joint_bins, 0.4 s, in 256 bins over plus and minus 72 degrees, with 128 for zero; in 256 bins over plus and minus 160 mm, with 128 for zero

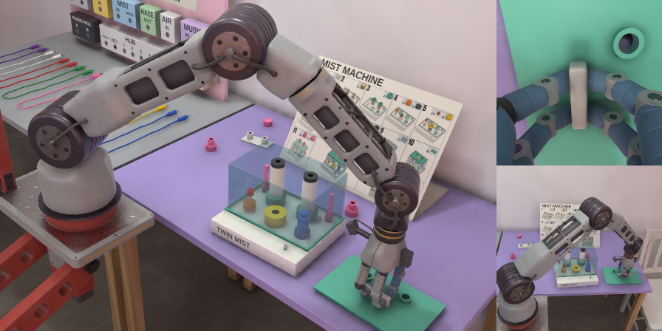R joints 65 52 83 0 46 -64, 570 -592 790, -1 0 -100, 100 -2 -1, 8, tips 18 -12 146, 18 12 146, -18 12 147, -18 -12 147. Torso joints 363. Base. Camera -274 -971 1634, 64 55 -53, 66 -75 3

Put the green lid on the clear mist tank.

128 119 128 128 138 128 0 128 129 127 128 126 125 128 125 125 128 130 126 128 128 128 128
